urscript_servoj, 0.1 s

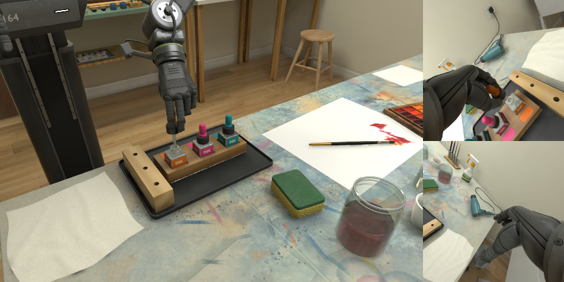R joints 127 38 -113 100 85 -68 63, 570 -141 347, 0 0 -100, 100 0 0, 81, tips 13 -10 103, 18 89 104, 3 90 105, -11 90 102, -24 88 86. L joints 105 35 -125 106 46 -39 77, 566 91 129, 9 -4 -100, -92 37 -10, 18, tips 11 -23 104, 20 -55 106, 5 -52 105, -9 -36 47, -18 -35 42. Torso joints 672. Base. Camera 1001 -169 442, -64 52 -57, 63 77 -1
servoj([2.2090, 0.6680, -1.9635, 1.7491, 1.4886, -1.1816, 1.0990]) # right
rq_move(0) # right
set_thumb([0.013, -0.010, 0.103]) # right
set_index([0.018, 0.089, 0.104]) # right
set_middle([0.003, 0.090, 0.105]) # right
set_ring([-0.011, 0.090, 0.102]) # right
set_little([-0.024, 0.088, 0.086]) # right
servoj([1.8252, 0.6187, -2.1780, 1.8536, 0.8075, -0.6804, 1.3409]) # left
rq_move(198) # left
set_thumb([0.011, -0.023, 0.104]) # left
set_index([0.020, -0.055, 0.106]) # left
set_middle([0.005, -0.052, 0.105]) # left
set_ring([-0.009, -0.036, 0.047]) # left
set_little([-0.018, -0.035, 0.042]) # left
set_torso([0.672])
set_base([0.000, 0.000, 0.0000])

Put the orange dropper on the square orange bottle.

servoj([1.8023, 0.6172, -2.1742, 1.8472, 0.7809, -0.6809, 1.3539]) # left
rq_move(244) # left
set_thumb([0.015, -0.044, 0.097]) # left
set_index([0.018, -0.042, 0.102]) # left
set_middle([0.004, -0.045, 0.102]) # left
